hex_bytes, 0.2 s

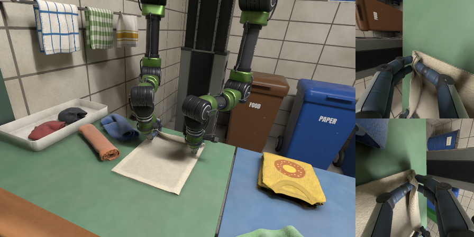R -59 441 789, 28 65 70, 24 -76 61, 0, tips 0 -9 146, 12 8 148, -12 7 148. L 126 443 717, 27 65 71, -24 76 -61, 3, tips 0 9 145, 12 -11 148, -12 -10 148. Base. Camera 1273, 4 43 90, 100 -8 0

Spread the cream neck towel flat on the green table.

8007E47F995F803803FFF80080080080080080080080080080081F7F56A17FE803FFF800800800800800800800800800800800800
